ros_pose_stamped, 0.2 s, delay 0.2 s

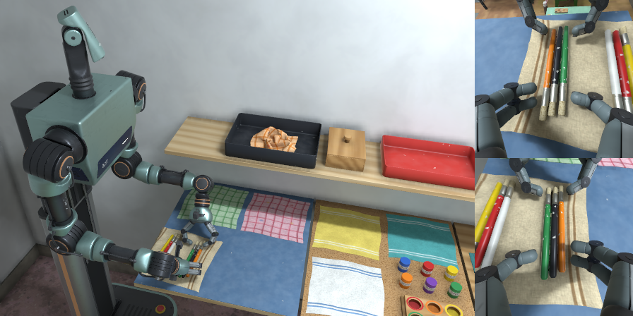R 364 -54 798, 8 65 -75, 99 1 11, 45, tips 0 -32 129, 12 31 130, -12 31 131. L 370 57 797, 9 -65 -75, -99 -1 -11, 46, tips 0 32 129, 12 -31 130, -12 -31 130. Base. Camera 759 -1010 1975, -19 80 -56, 97 24 2
right_pose: {position: {x: 0.3639, y: -0.0544, z: 0.7982}, orientation: {x: -0.646, y: -0.678, z: -0.282, w: 0.209}}
right_gripper: {position: 0.0454}
right_thumb: {thumb_x: 0.0000, thumb_y: -0.0318, thumb_z: 0.1294}
right_index: {index_x: 0.0115, index_y: 0.0306, index_z: 0.1302}
right_middle: {middle_x: -0.0115, middle_y: 0.0309, middle_z: 0.1305}
left_pose: {position: {x: 0.3701, y: 0.0569, z: 0.7965}, orientation: {x: 0.650, y: -0.674, z: 0.282, w: 0.208}}
left_gripper: {position: 0.0461}
left_thumb: {thumb_x: 0.0000, thumb_y: 0.0321, thumb_z: 0.1293}
left_index: {index_x: 0.0115, index_y: -0.0311, index_z: 0.1303}
left_middle: {middle_x: -0.0115, middle_y: -0.0311, middle_z: 0.1304}
base: {forward: 0.0000, left: 0.0000, turn_left: 0.000}

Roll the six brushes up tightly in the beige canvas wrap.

right_pose: {position: {x: 0.3638, y: -0.0546, z: 0.7876}, orientation: {x: -0.645, y: -0.679, z: -0.283, w: 0.206}}
right_gripper: {position: 0.0441}
right_thumb: {thumb_x: 0.0000, thumb_y: -0.0316, thumb_z: 0.1302}
right_index: {index_x: 0.0115, index_y: 0.0297, index_z: 0.1302}
right_middle: {middle_x: -0.0115, middle_y: 0.0299, middle_z: 0.1305}
left_pose: {position: {x: 0.3706, y: 0.0561, z: 0.7865}, orientation: {x: 0.650, y: -0.676, z: 0.283, w: 0.203}}
left_gripper: {position: 0.0442}
left_thumb: {thumb_x: 0.0000, thumb_y: 0.0312, thumb_z: 0.1293}
left_index: {index_x: 0.0115, index_y: -0.0301, index_z: 0.1303}
left_middle: {middle_x: -0.0115, middle_y: -0.0301, middle_z: 0.1304}
